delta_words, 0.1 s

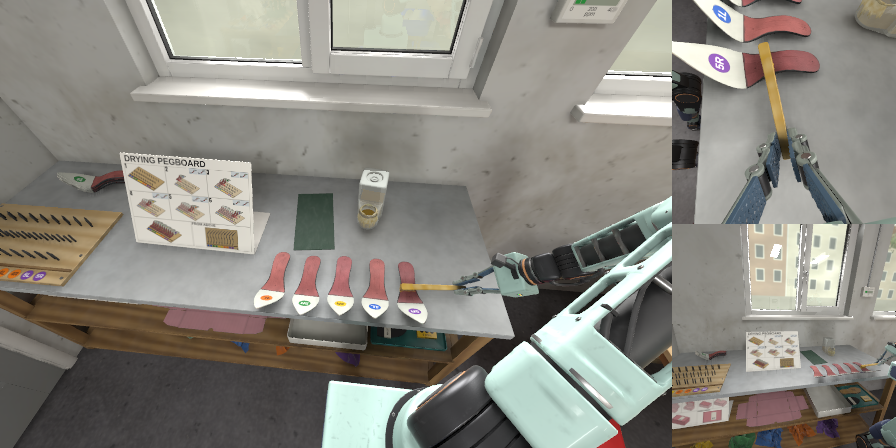R 364 718 386, -50 83 24, 1 -27 96, 13. Base. Head 6 49. Camera 759, 0 75 66, 100 0 0

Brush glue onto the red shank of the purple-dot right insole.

R down 5 near 15 tipaway 1 close 4 B500500500 E499500
